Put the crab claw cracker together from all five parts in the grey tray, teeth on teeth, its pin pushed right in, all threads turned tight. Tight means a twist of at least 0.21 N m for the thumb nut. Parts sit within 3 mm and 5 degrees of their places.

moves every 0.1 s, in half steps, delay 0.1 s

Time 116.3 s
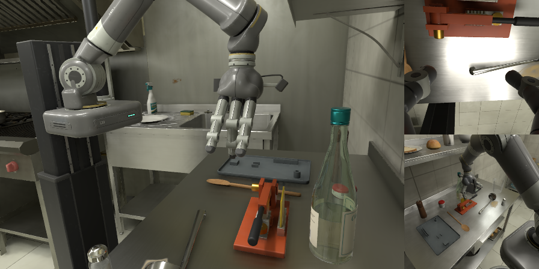C515 R521545407493599491466489406095t500439676i530623659m500558678r470624657e467432478

hold
hold
hold
hold
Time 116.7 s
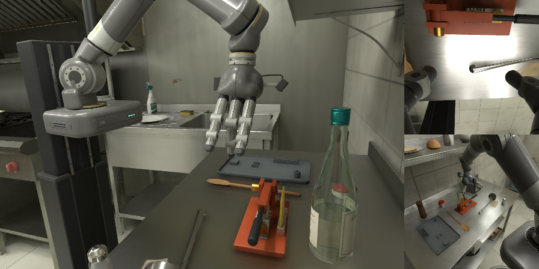C515 R521544407492599492466489406095t500439676i530623659m500558678r470624657e468432478

hold
hold
hold
hold
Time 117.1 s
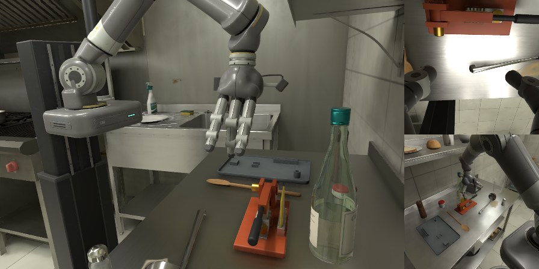C515 R521544406492599492466489406095t500439676i530623659m500558678r470624657e468433478

hold
hold
hold
hold
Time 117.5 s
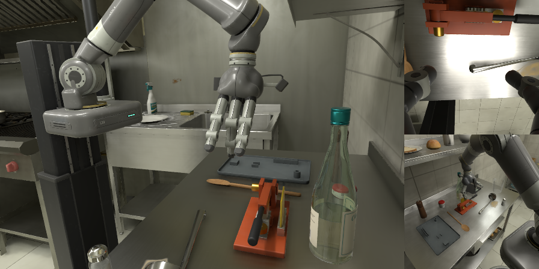C515 R521544406492599492466489406095t500439676i530623659m500558678r470624657e468433478

done
